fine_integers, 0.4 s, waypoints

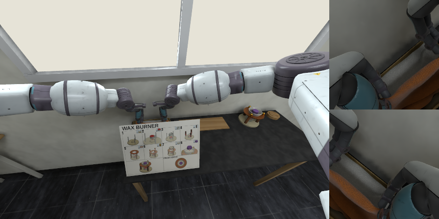R 676 -50 127, -26 -1 -97, 95 18 -25, 0, tips 22 51 151, 29 72 154, 6 69 152. L 671 119 124, -26 0 -97, -96 15 25, 0, tips 23 -50 152, 29 -71 154, 6 -68 153. Base. Head -5 42. Camera 157 -7 695, 74 -6 -67, -9 -100 0
67629,-5032,12651,-18835,-22525,2528,0,2237,5127,15140,2935,7212,15406,628,6904,15240,67070,11882,12377,19168,-22244,-2500,0,2267,-5019,15193,2939,-7095,15403,615,-6802,15258,0,0,0,-872,7332

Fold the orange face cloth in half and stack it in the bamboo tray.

69820,-4948,11113,-18845,-22532,2517,0,2362,6933,14411,2903,5642,14805,582,6639,15143,67661,11888,10707,19172,-22245,-2480,0,2381,-6994,14411,2947,-5644,14879,639,-6382,15071,17,11,0,-872,7333
